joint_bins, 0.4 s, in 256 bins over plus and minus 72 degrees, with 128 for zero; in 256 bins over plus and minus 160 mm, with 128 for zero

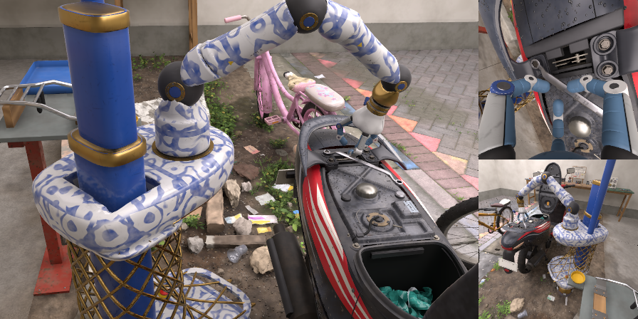R joints 59 50 24 83 -3 64 48, 442 -288 77, -2 36 -93, 4 -93 -36, 31, tips 0 -23 132, 20 12 132, -20 12 132. Torso joints 479. Base. Camera -696 -799 705, 68 55 -49, 64 -77 3

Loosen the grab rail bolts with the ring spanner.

128 131 127 129 128 124 128 55 128 128 128 128 128 128 128 128 128 128 128 128 128
